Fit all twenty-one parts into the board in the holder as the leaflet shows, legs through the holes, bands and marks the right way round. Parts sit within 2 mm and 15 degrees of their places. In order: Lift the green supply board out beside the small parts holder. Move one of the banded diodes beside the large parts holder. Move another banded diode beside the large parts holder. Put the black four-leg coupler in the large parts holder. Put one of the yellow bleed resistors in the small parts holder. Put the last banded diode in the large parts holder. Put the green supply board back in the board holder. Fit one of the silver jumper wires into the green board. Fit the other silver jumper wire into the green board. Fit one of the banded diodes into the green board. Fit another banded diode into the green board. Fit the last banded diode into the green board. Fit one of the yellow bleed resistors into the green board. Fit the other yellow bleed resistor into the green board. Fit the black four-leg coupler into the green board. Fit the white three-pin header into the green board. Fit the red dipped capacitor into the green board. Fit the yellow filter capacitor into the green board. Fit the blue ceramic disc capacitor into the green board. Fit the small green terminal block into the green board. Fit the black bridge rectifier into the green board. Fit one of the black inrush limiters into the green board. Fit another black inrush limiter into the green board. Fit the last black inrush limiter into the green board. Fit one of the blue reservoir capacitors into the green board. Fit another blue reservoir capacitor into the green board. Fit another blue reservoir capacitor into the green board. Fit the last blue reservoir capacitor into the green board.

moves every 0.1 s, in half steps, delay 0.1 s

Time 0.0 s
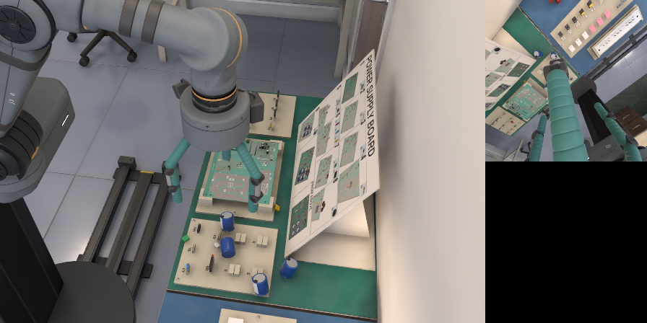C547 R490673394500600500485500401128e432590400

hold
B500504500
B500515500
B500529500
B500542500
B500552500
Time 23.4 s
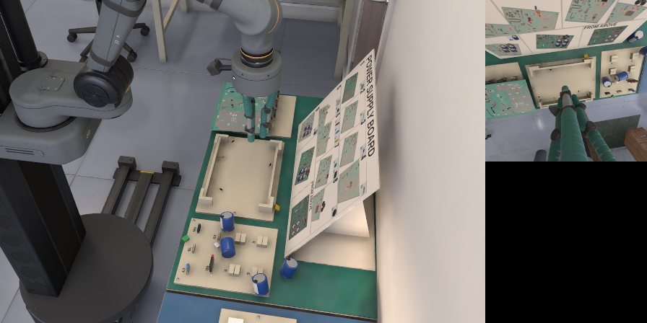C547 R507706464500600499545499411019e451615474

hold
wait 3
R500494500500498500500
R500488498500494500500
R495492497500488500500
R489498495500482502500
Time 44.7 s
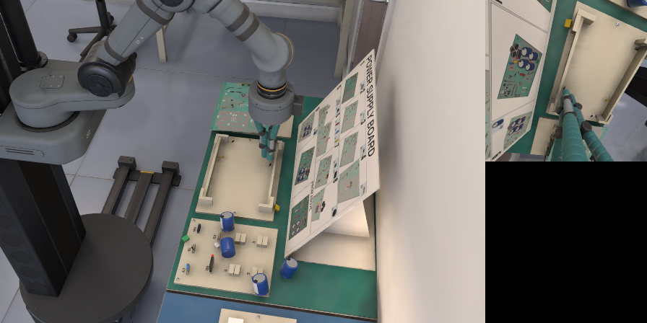C547 R516735474500600500437500423002e469625481

R502502502
R500508502
R500512500
R500512500
R500510500
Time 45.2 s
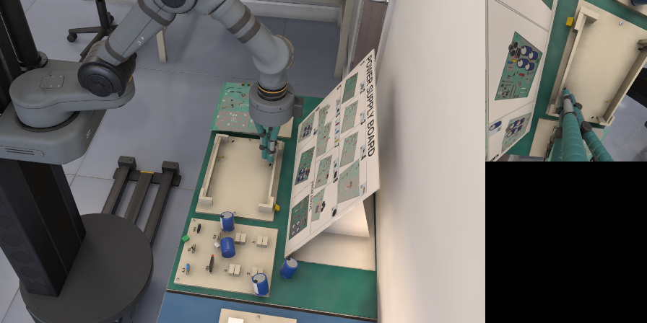C547 R516737475500600500437500422002e470626481

R500510500
R500510500
R500508500
R500508500
R500508500
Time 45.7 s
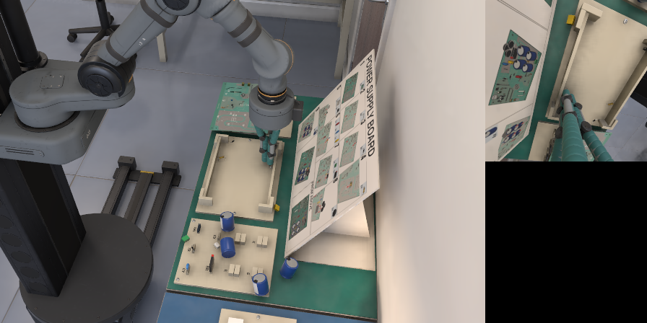C547 R516739475500600500437500422002e471627481

R500506500
R500500500
hold
hold
hold
hold
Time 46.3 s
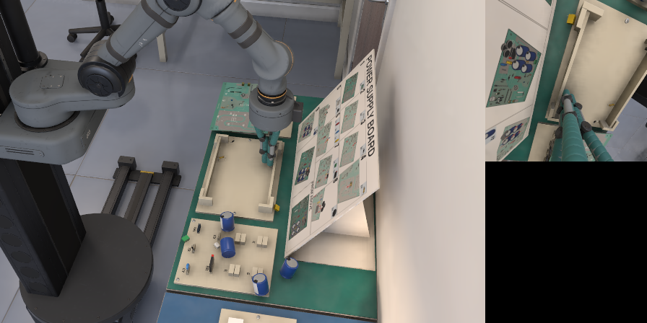C547 R516740475500600500437500422002e471627481

hold
hold
hold
R500500500502500502500
R498502500
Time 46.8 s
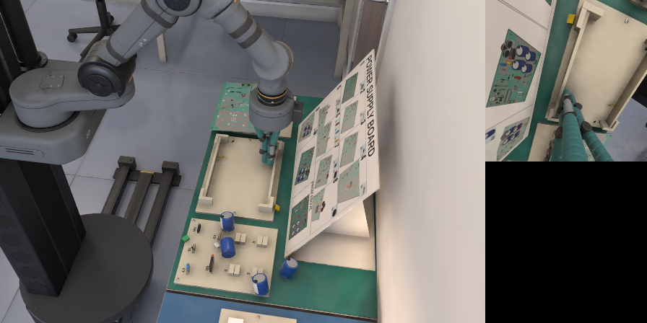C547 R516740475500600500437500422002e471627481

R494502501
R488502502
R488502502
R490502501
hold
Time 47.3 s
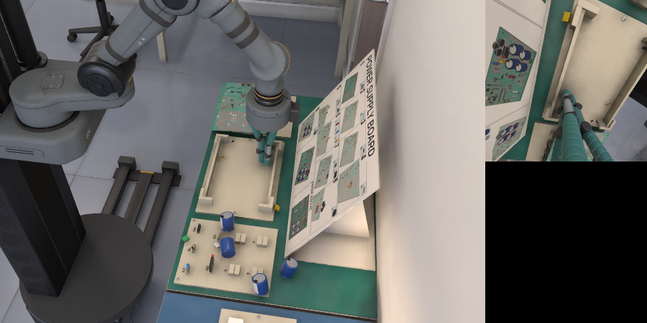C547 R514740475499600500437500422002e470627481

hold
hold
R500500500
R500496500
R500492500
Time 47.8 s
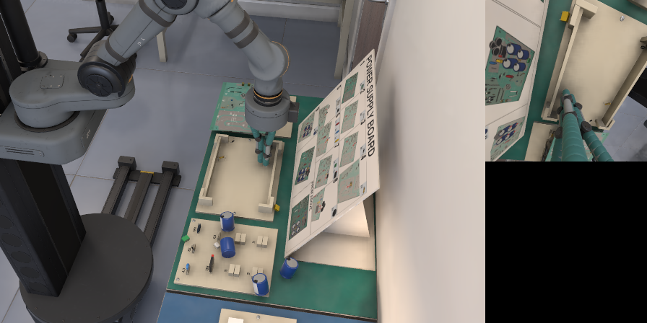C547 R513740475499600501437500422002e470627481

R502490500
R500490500
R500490500
R500492500
hold
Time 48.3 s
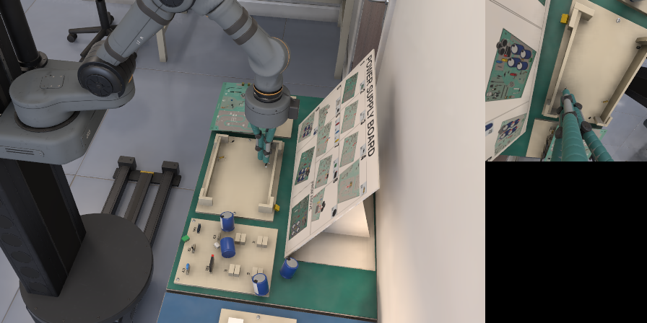C547 R513737475499600501437500422002e469625481

hold
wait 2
R500498500
R500496500
R500492500
R500490500
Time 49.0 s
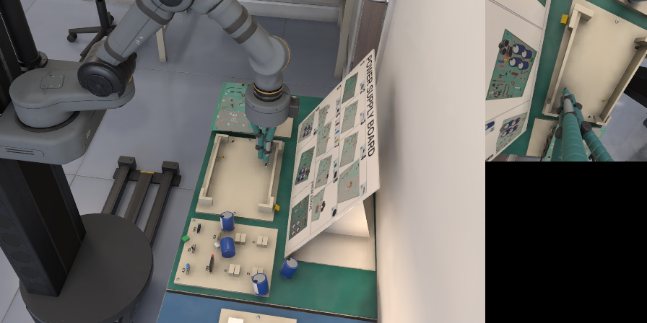C547 R513736475499600501437500422002e468625481

R500486500500498500500
R500484500500496500500
R502486500500490500500
R504490497500482500500
R504492497500476500500
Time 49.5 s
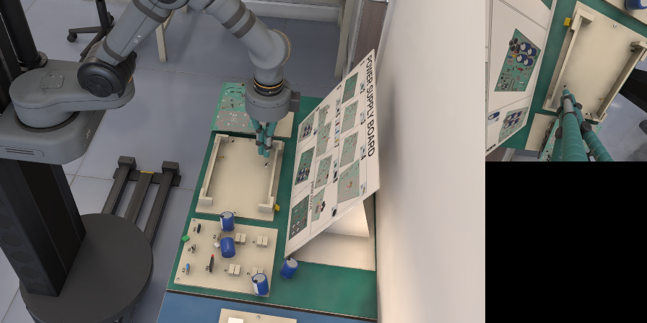C547 R514732475499600500442500418002e467624481

R506494497500472500527
R508496497500468500500
R507496495500466500500
R507498495500464500500
R507500495500464500500
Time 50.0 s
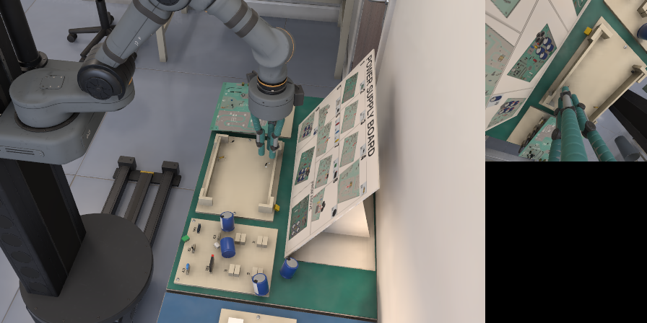C547 R515731474499600500469500405020e467624480

R507502495500466500500
R509502495500466500500
R508500497500468500500
R506500497500472500500
R506502497500474500500
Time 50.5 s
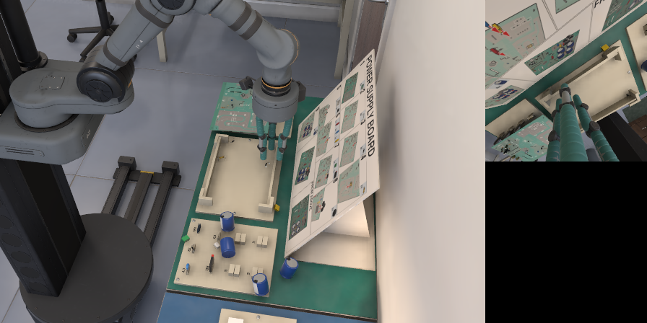C547 R518731473499600500501500400029e469625478

R506504497500476500500
R504504497500480500500
R502506498500484500500
R502508500500486500500
R500510500502490500500
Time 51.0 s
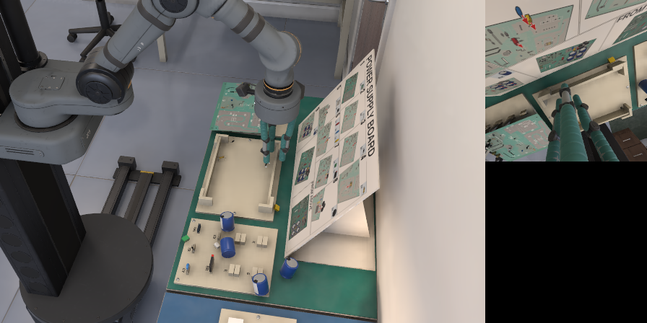C547 R519733472499600500521500402029e470626477

R500512500
R500512500
R500508500
hold
R500500500
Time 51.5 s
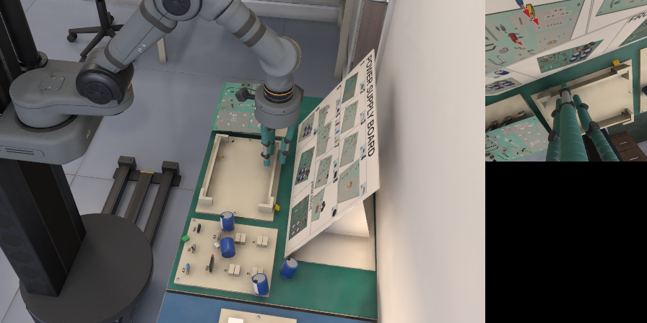C547 R519735472499600501524501403029e471627476

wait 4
R500494500500502500500
R500488500500506500500
R500490500500512500500
R500494500498520500500
R500496500498526500500
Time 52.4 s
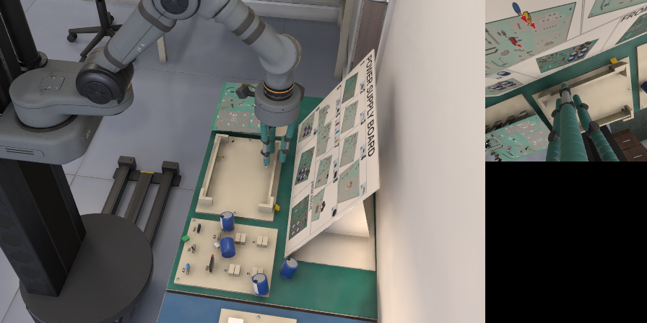C547 R519733472499600501519501402029e470626477

R498496500500528500500
R498496500500532500500
R498496500500536500496
R498496502500536500500
R498496500500536500500
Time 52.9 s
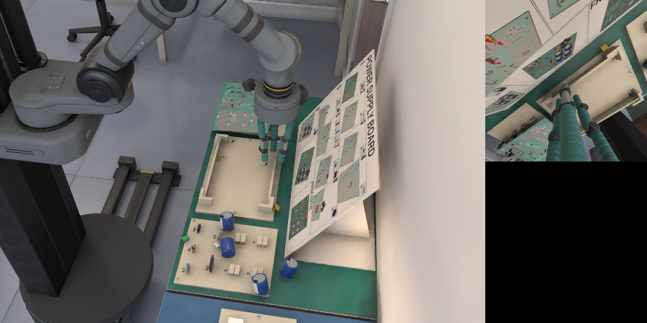C547 R518732472499600500490500401029e470626478

R498498500500536500500
R498498500500534500500
R498498500500534500500
R496498501500536500500
R496500501500536500500
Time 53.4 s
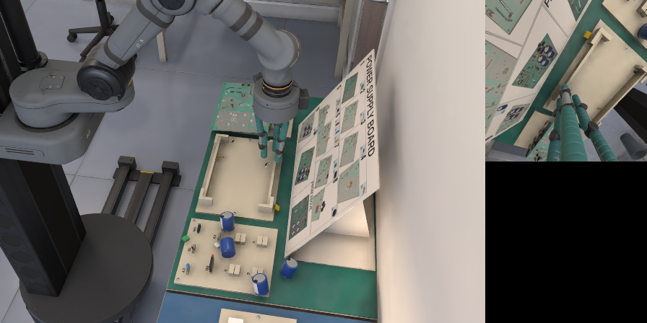C547 R518731472499600501457500410025e469625479

R498500502500534500500
R498498502498534500500
R498498500498536500500
R498500500500536500500
R498500500500536500500
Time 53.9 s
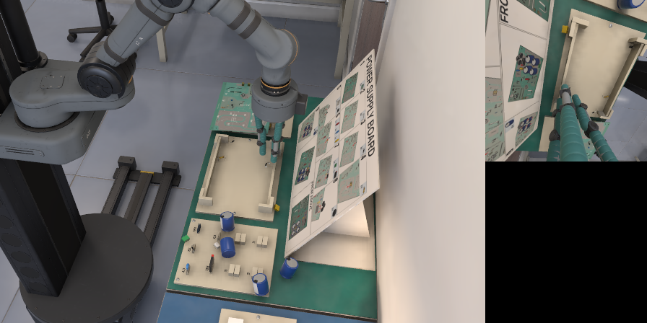C547 R517731473499600500429499430025e468625480

R498500500500534500500
R498500500500534500500
R498500500500536500500
R498500500500536500500
R496500501500534500500
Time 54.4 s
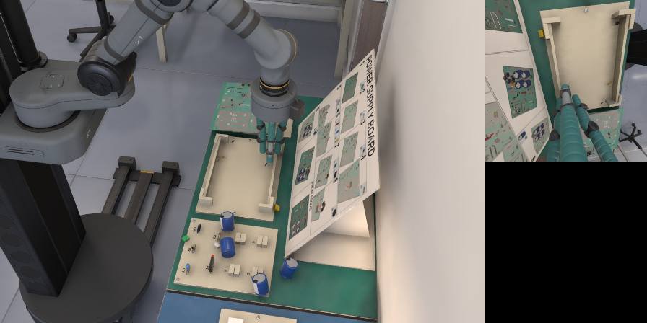C547 R517731473499600500409499458025e468625481

R496500503500534500500
R498500500500536500500
R498500500500536500500
R498500500500536500500
R496500503498536500500
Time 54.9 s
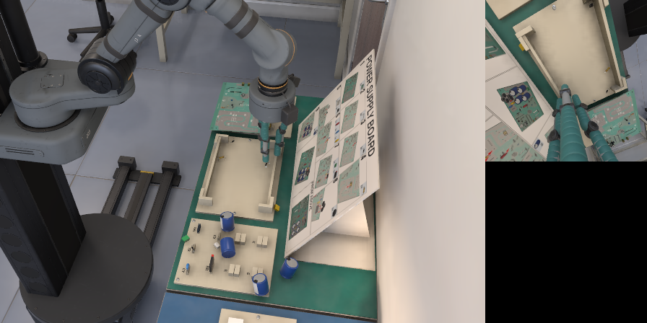C547 R516731473499600501400499491025e467625482

R496500503498534500500
R498500500500534500500
R498500500500536500500
R498500500500536500500
R498500500500534500500
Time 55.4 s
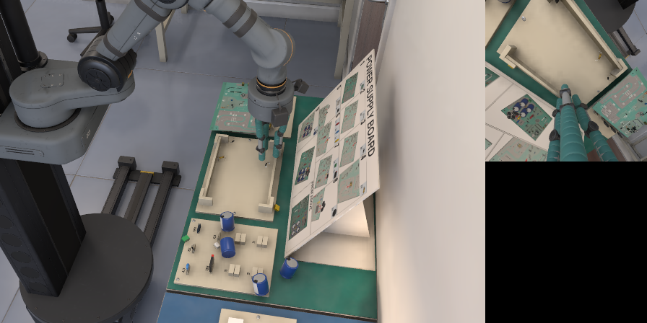C547 R515731473499600500403499526025e467625483

R498500500500536500500
R496500501500536500500
R496500503500534500500
R498500500500534500500
R498500500500536500500
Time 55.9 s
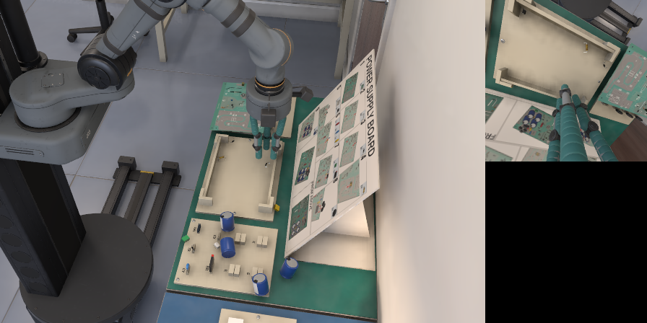C547 R514731473500600500418499557025e466625484

R498500500500536502500
R498500502500536502500
R498502500498534500500
R498502500498534500500
R498502500500534500500
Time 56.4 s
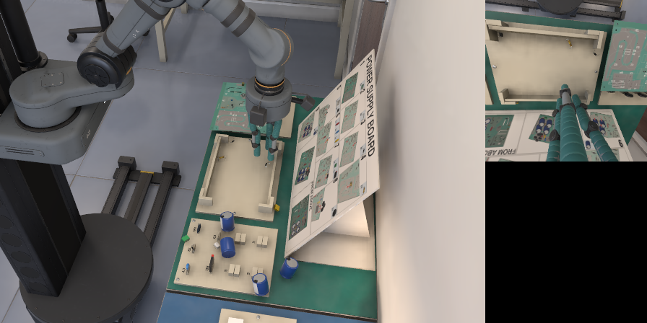C547 R514731474499600500442499581025e466625485

R498502500500534500500
R498500500500532500500
R498500500500528500500
R498500500500518500500
hold
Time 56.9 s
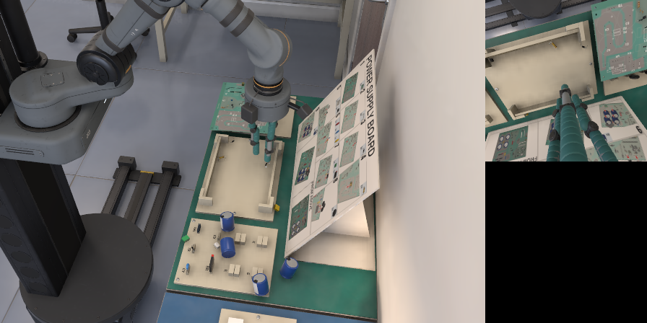C547 R513732474499600500470499595025e466626486

hold
R500502500500508500500
R500502500500518500500
R500500500500522500500
R500500500500518500500
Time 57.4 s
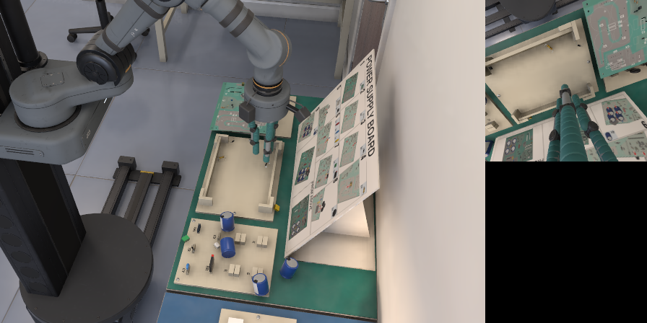C547 R513732474499600501479499598025e466626486

R500504500500514500500
R500508500500510500500
R500512500
R500512500
R500508500
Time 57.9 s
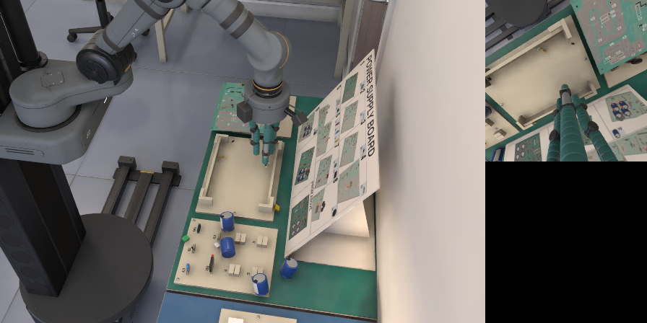C547 R513733474499600501491499600025e466627486

hold
hold
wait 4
R500502500
R498508500
R498512500
